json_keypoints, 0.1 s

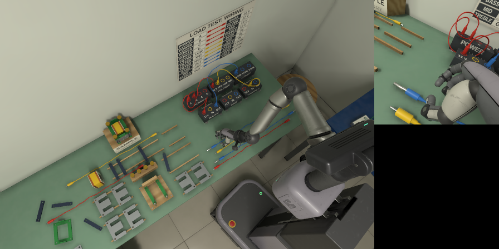R 441 -4 42, 10 47 -87, 99 -16 3, 10, tips 14 23 90, 15 56 92, 5 36 62, -8 34 55. Base. Camera 224 442 1329, 28 -28 -92, -68 -73 1
{"arm": {"points": [428.7, -60.5, 146.7, 425.5, -1.2, 41.4, 455.6, -6.0, 42.2], "thumb": [14.3, 23.2, 90.3], "index": [14.5, 56.1, 91.9], "middle": [5.2, 36.4, 62.2], "ring": [-8.3, 33.9, 55.2]}, "base": [0.0, 0.0, 0.000]}

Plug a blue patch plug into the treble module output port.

{"arm": {"points": [432.2, -57.8, 143.3, 425.9, 2.0, 38.2, 456.3, -2.9, 38.1], "thumb": [14.8, 22.9, 90.3], "middle": [5.5, 37.0, 61.8], "ring": [-8.2, 34.0, 55.2]}}
